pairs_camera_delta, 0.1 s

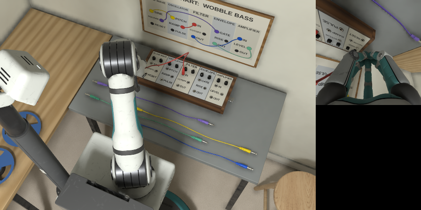R -94 -164 1680, 9 0 100, -72 -69 6, 5, tips 0 -13 147, 9 -4 145, 6 8 146, -5 6 144, -17 2 148. Base. Camera 2347, -3 -48 -88

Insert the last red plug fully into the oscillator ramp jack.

position x=+9 y=-1 z=-1 rotation rx=-0.1 ry=+2.6 rz=-2.0 grip=-5 thumb thumb_x=+0 thumb_y=+6 thumb_z=-4 index index_x=-4 index_y=+2 index_z=-3 middle middle_x=-4 middle_y=-4 middle_z=-3 ring ring_x=+2 ring_y=-1 ring_z=-1 little little_x=+13 little_y=-3 little_z=-6 | base forward=+0 left=+0 turn_left=+0.0
